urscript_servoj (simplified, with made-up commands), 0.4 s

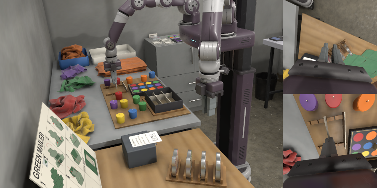R joints -3 72 5 70 1 34 -87, 552 -159 71, -1 0 -100, -100 0 1, 1. L joints 54 55 -2 100 -1 27 -42, 315 543 159, 0 1 -100, -20 98 1, 16. Torso joints 826. Base. Camera 746 1337 634, -21 -89 -40, -96 26 -8
right: servoj([-0.0567, 1.2521, 0.0794, 1.2265, 0.0098, 0.5870, -1.5204])
right: rq_move(251)
left: servoj([0.9458, 0.9618, -0.0424, 1.7444, -0.0143, 0.4723, -0.7343])
left: rq_move(211)
set_torso([0.826])
set_base([0.000, 0.000, 0.0000])

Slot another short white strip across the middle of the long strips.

right: servoj([-0.1835, 1.0308, 0.1443, 1.4542, 0.0012, 0.5025, -1.1177])
right: rq_move(254)
left: servoj([0.9457, 0.9625, -0.0427, 1.7434, -0.0142, 0.4730, -0.7344])
set_base([0.000, 0.000, 0.0001])
